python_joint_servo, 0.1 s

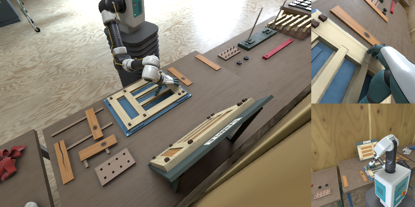R joints 32 23 91 60 -104 -61, 510 -265 853, 2 0 -100, 26 97 1, 96, tips 14 -28 114, 21 121 114, 4 123 114, -12 122 112, -29 118 91. Torso joints 317. Base. Camera 913 -788 1560, -43 44 -79, 77 63 -6
arm.servo_j([0.562, 0.395, 1.587, 1.042, -1.816, -1.059])
arm.gripper.move(0.096)
arm.move_thumb(0.014, -0.028, 0.114)
arm.move_index(0.021, 0.121, 0.114)
arm.move_middle(0.004, 0.123, 0.114)
arm.move_ring(-0.012, 0.122, 0.112)
arm.move_little(-0.029, 0.118, 0.091)
torso.move(0.317)
base.move(0.000, 0.000, 0.000)

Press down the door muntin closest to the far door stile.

arm.servo_j([0.551, 0.374, 1.565, 1.000, -1.817, -1.080])
arm.move_thumb(0.016, -0.027, 0.114)
arm.move_index(0.021, 0.121, 0.115)
arm.move_middle(0.004, 0.121, 0.116)
arm.move_little(-0.028, 0.118, 0.091)
